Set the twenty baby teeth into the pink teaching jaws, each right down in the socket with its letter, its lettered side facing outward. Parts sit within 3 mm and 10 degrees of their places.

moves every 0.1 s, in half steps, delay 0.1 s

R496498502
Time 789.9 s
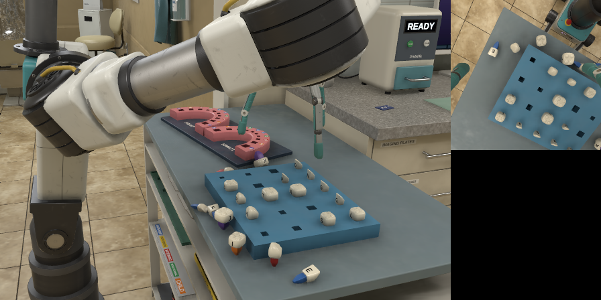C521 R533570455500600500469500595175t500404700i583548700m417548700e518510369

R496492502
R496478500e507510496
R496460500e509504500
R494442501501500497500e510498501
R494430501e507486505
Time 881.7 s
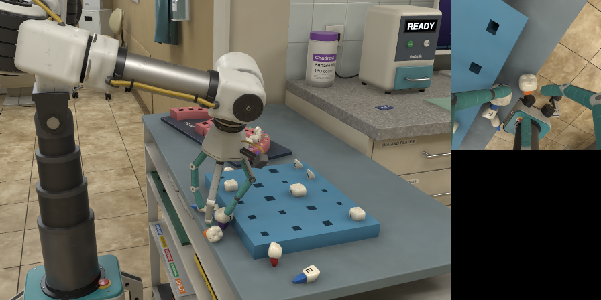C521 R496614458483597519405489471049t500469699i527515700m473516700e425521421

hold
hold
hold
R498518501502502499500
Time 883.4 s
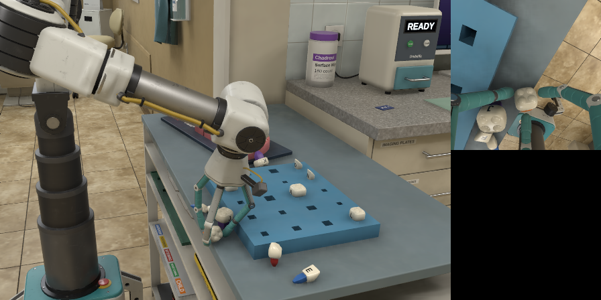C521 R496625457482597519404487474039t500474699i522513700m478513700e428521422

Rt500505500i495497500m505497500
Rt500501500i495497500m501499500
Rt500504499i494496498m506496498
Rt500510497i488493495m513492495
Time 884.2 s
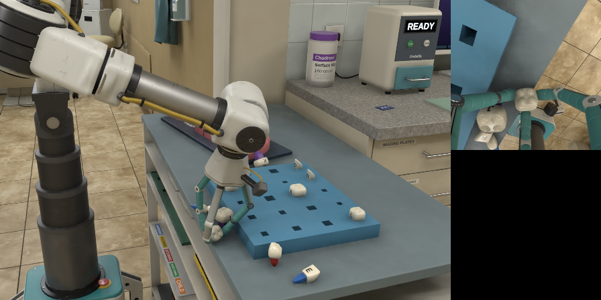C521 R496625458482597519404487474028t500479699i517511699m483510699e428521422

R496472502
R497444504
R501412506501498497500
R507394512500492491500i491490496m504497498
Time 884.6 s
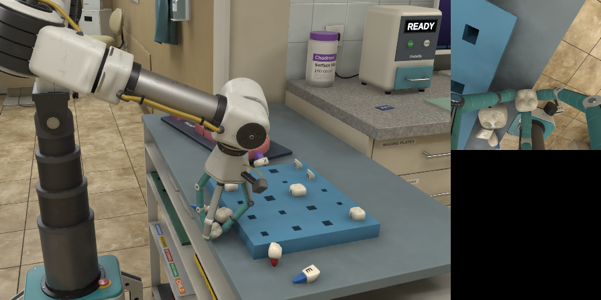C521 R496622458482597519404487474024t500479699i517511699m487508698e427521422

R521404530500478475500e470500491
R535426549499462460500
R547454566498450446500i492489496m504497499
R551478575495444439500
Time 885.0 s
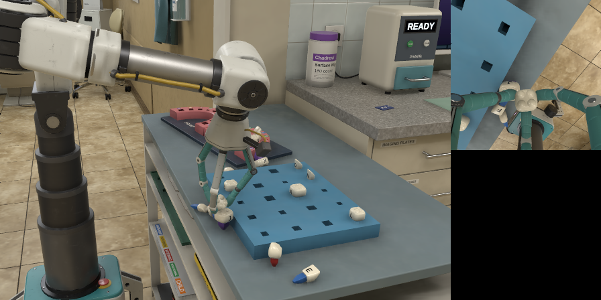C521 R499608461491598517406497465024t500479699i517511699m487508698e422520421

R554490575490442439500t500511497i490487496m505496499
R554496575486442437500t500513496i488487495m507495498
R555496577483442439500t500514495i487485494m508494497
R555500577478444439500
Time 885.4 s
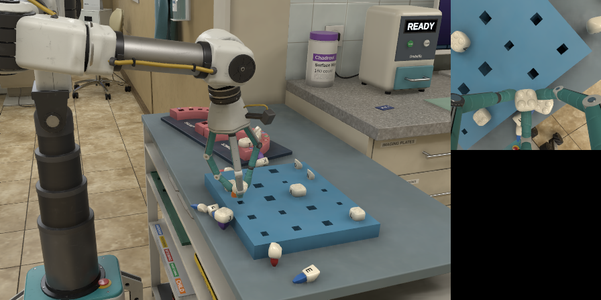C521 R510605472518597513425522438024t500479699i517510699m487508698e419521420

R555500577474446439500t500513496
R552506572471450443500t500511497i489486495m504496498e524508503
R541518560475460454500t500509498i491487496m502497499
R528530544482470467500i491488496m501498500
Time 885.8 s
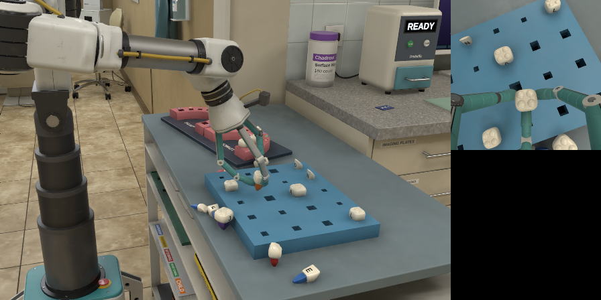C521 R521605483545589509456531416024t500479698i517510699m488508698e422521421

R514526526490484481500t500511497
R505516513i491489496m501498500
hold
hold
